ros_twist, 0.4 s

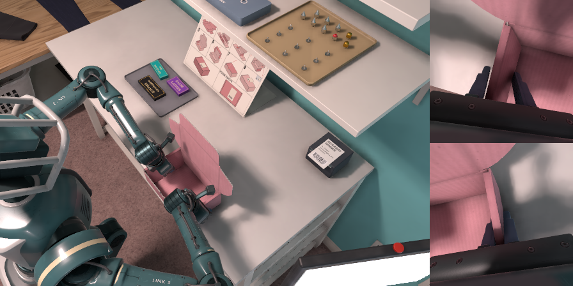R 448 -172 824, 49 -1 -87, 1 -100 1, 9. L 439 52 835, 36 18 -91, 4 -98 -18, 41. Base. Camera 138 -609 1965, 36 45 -81, 79 -62 0

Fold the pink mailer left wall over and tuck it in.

right_twist: {linear: {x: 0.000, y: 0.000, z: 0.000}, angular: {x: 0.00, y: 0.00, z: 0.00}}
right_gripper: {position: 0.005}
left_twist: {linear: {x: 0.009, y: 0.015, z: -0.002}, angular: {x: 0.18, y: -0.31, z: -0.04}}
left_gripper: {position: 0.032}
cmd_vel: {linear: {x: 0.000, y: 0.000}, angular: {z: 0.000}}
